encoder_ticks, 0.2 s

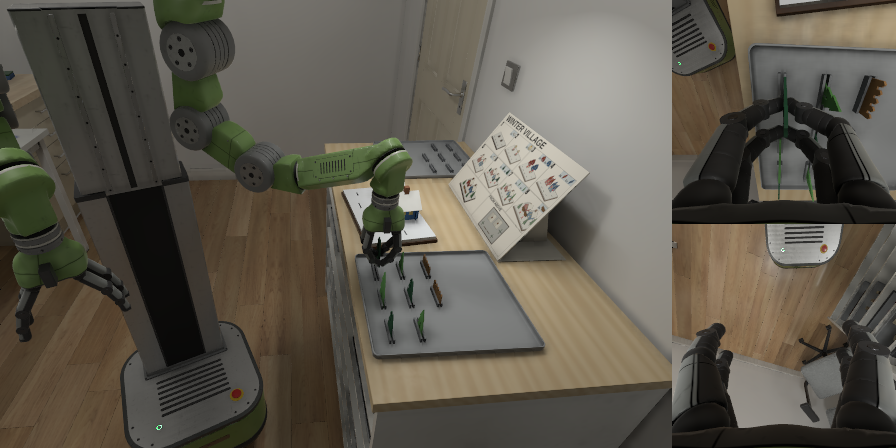R joints -14 -49 90 78 105 165 29, 367 -125 1006, 0 0 -100, 0 100 0, 126, tips 18 -74 147, 18 74 147, -18 74 147, -18 -74 147. L joints 43 -10 59 61 126 141 -30, 393 487 929, 1 1 -100, 38 92 1, 0, tips 19 7 146, 18 -6 146, -18 -6 145, -18 4 146. Torso joints 774. Base. Camera 982 42 1524, -72 40 -57, 46 89 3
1887,1487,3068,2934,3240,3925,2377,126,18,-74,147,18,74,147,-18,74,147,-18,-74,147,2534,1937,2717,2741,3476,3647,1712,0,19,7,146,18,-6,146,-18,-6,145,-18,4,146,774,0,0,2048

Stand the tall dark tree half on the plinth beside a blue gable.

1886,1487,3069,2934,3239,3926,2377,126,18,-74,147,18,74,147,-18,74,147,-18,-74,147,2579,1945,2771,2706,3439,3692,1647,0,19,-18,131,18,29,123,-18,26,123,-18,-30,122,774,0,0,2048
